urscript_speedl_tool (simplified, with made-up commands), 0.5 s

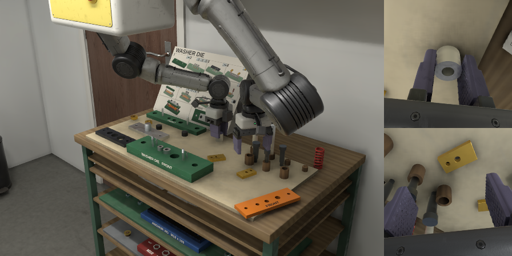R 175 529 1091, 1 100 0, -97 1 -24, 82. L 91 591 1339, 0 100 0, 69 0 72, 29. Base. Camera 635, 0 39 92, 100 1 0

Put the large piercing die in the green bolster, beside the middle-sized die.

right: speedl(in_tool([0.000, 0.000, 0.000, 0.00, 0.00, 0.00]), a=5)
right: rq_move(32)
left: speedl(in_tool([-0.012, -0.171, -0.080, 0.00, 0.00, 0.00]), a=5)
left: rq_move(200)
set_base([0.000, 0.000, 0.000])
